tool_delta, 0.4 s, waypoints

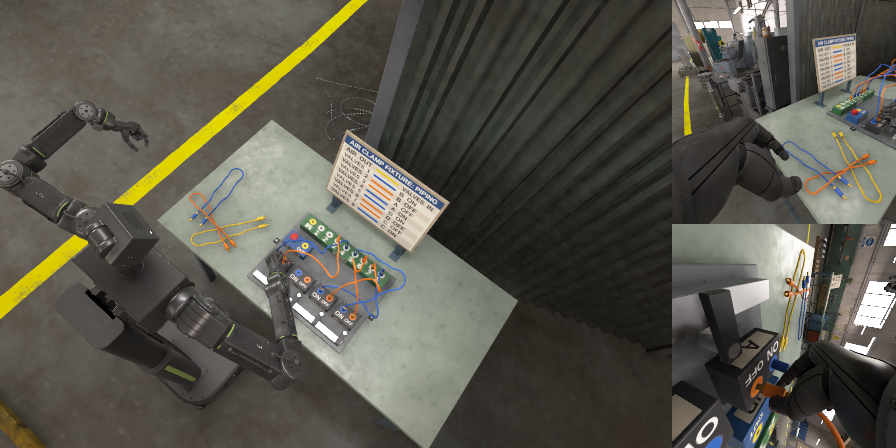R -46 1577 569, 52 61 59, -78 7 62, 4, tips 12 27 104, 13 48 106, 6 38 52, -9 36 47, -18 35 43. L -566 1337 891, 34 82 -46, -81 0 -59, 14, tips 13 -21 105, 12 -58 105, 6 -37 62, -8 -34 55, -18 -33 50. Base. Camera 1652, 9 90 42, 100 -10 0

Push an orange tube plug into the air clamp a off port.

R507497503493500509496t502525490i505475487m500500501r500499499l500500500 L501500500500500500499t500500499i501500500m500500499r500500500l500500500 B500500500
